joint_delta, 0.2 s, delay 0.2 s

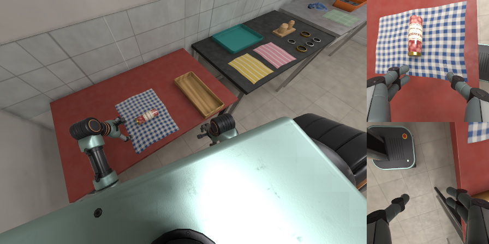R joints -31 0 138 0 -99 0, 272 -244 91, 14 0 -99, 99 0 14, 74, tips 0 -46 146, 12 45 146, -12 45 146. L joints 1 -2 115 16 -97 12, 471 158 130, 30 -29 -91, -95 -17 -26, 74, tips 0 46 146, 12 -45 147, -12 -45 147. Torso joints 821. Base. Camera 104 -33 743, 42 -16 -89, -38 -93 -1

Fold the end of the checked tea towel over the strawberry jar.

R500502500501500502501t500500500i500500500m500500500 L500499500499500500501t500500500i500500500m500500500 B552578532
